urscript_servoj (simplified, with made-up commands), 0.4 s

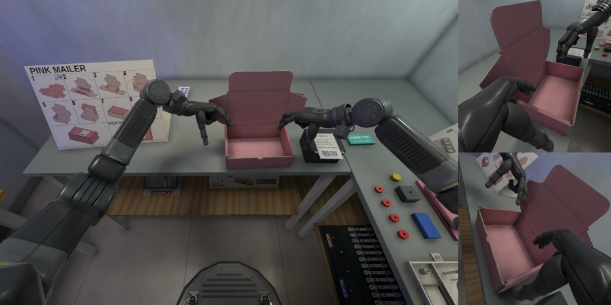R joints 46 53 -42 96 85 -54 -18, 521 -215 907, 7 23 -97, 69 69 21, 90, tips 15 -5 125, 24 101 126, 6 100 125, -10 40 66, -22 39 60. L joints 51 18 -32 72 77 -76 -8, 542 37 906, -34 -43 -84, -72 69 -6, 96, tips 15 9 124, 24 -102 125, 6 -103 125, -10 -40 66, -22 -39 59. Torso joints 294. Base. Head 0 50. Camera 89 -1 1378, 61 0 -79, 0 -100 0
right: servoj([0.7991, 0.9178, -0.7403, 1.6800, 1.4764, -0.9421, -0.3187])
right: rq_move(15)
right: set_thumb([0.015, -0.005, 0.125])
right: set_index([0.024, 0.101, 0.126])
right: set_middle([0.006, 0.100, 0.125])
right: set_ring([-0.010, 0.040, 0.066])
right: set_little([-0.022, 0.039, 0.060])
left: servoj([0.8851, 0.3085, -0.5640, 1.2611, 1.3421, -1.3199, -0.1343])
left: rq_move(0)
left: set_thumb([0.015, 0.009, 0.124])
left: set_index([0.024, -0.102, 0.125])
left: set_middle([0.006, -0.103, 0.125])
left: set_ring([-0.010, -0.040, 0.066])
left: set_little([-0.022, -0.039, 0.059])
set_torso([0.294])
set_base([0.000, 0.000, 0.0000])
set_head([-0.0017, 0.8710])

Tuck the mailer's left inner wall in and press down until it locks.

right: servoj([0.6476, 0.9746, -0.7026, 1.9003, 1.0040, -0.8094, 0.4053])
right: rq_move(11)
right: set_thumb([0.015, -0.006, 0.124])
right: set_index([0.024, 0.101, 0.125])
right: set_middle([0.007, 0.100, 0.126])
right: set_ring([-0.010, 0.041, 0.066])
right: set_little([-0.021, 0.039, 0.060])
left: servoj([0.6973, 0.3726, -0.4240, 1.3596, 1.3493, -1.1977, 0.2999])
left: set_ring([-0.011, -0.040, 0.066])
left: set_little([-0.021, -0.039, 0.059])
set_base([0.000, 0.000, 0.0004])
set_head([-0.0047, 0.8701])
